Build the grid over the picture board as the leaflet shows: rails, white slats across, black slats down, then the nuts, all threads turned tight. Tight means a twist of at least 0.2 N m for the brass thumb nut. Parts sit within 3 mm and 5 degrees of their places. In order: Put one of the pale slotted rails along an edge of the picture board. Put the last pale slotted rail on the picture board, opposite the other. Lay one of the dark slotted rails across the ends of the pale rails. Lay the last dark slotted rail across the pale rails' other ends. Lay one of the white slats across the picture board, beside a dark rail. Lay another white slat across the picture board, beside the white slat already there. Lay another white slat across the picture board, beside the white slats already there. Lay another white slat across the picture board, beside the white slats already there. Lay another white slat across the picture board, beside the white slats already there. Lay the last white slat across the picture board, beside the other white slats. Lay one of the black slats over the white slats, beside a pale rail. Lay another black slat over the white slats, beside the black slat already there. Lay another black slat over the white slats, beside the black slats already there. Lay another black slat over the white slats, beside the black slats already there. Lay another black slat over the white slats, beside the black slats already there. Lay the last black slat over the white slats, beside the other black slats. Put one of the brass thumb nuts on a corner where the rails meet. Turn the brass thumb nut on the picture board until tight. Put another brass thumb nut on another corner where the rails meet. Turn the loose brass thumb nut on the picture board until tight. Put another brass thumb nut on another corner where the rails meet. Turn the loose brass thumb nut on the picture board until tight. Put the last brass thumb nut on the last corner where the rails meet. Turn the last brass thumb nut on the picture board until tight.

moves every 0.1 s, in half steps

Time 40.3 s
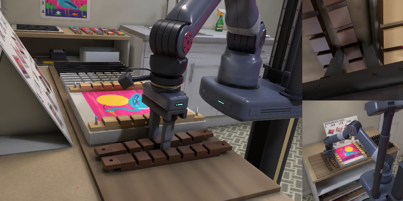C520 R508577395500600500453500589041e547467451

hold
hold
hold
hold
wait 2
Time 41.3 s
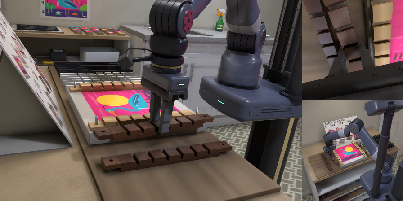C520 R507565396500600499450501586030e548462454

R464438527500466500500
R450464536500452500500
R443482540500444500500
R442492542500444500500
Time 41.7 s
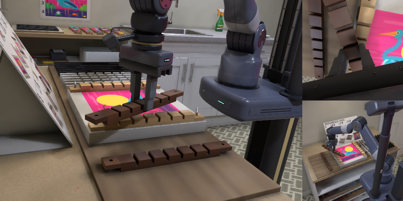C520 R495558403500600499421501562030e545459460

R440498543500444500500
R440498543500444500500
R440498543500444500500
R440498543501444502500
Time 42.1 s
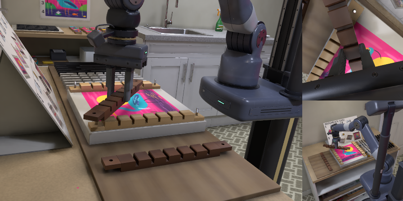C520 R483558412500600499404501529030e539461464

R440500545501444502500
R440500545500444500500
R442502542500446500500
R445502539501450502500
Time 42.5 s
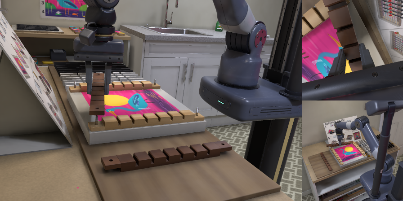C520 R468559422500600499402500482030e532464468

R455504532501456502500
R466508525500466500500
R477512519500482500500
R485512513500494500500
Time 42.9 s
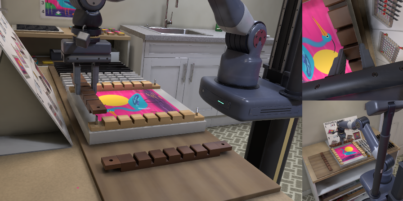C520 R461561427500600500408500462030e527468469

R494506508
hold
hold
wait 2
R501500502
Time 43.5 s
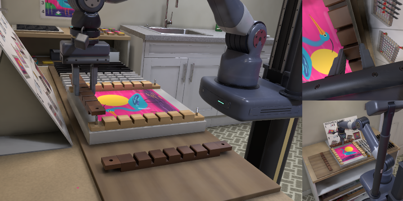C520 R461562427500600500408500461030e526469470

R501504502
R501506502
R501506502
R501508504
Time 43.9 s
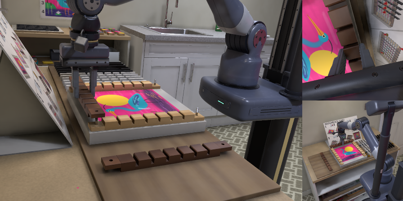C520 R460564427500600500408500461030e525469469

R501510504
R501506502
hold
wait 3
R501500502
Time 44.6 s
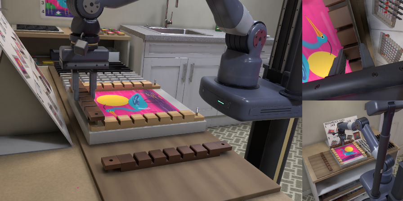C520 R460565427500600500408500461030e525470469

R501504502
R501506502
R501506502
R502504501
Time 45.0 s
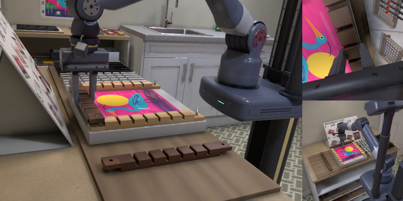C520 R460567427500600500408500461030e524471469

hold
R502500501
R501502502
R501506502
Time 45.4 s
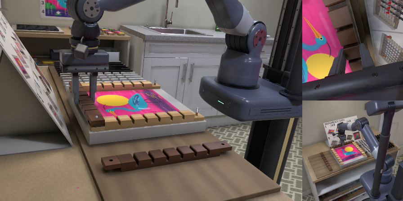C520 R460568427500600500408500461030e524471469

R501508504
hold
R502500501
hold
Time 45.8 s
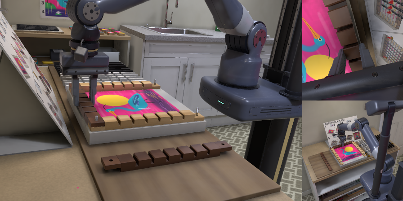C520 R460569427500600500408500462030e524472469

hold
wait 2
R501500504500500500512
hold
R501498502
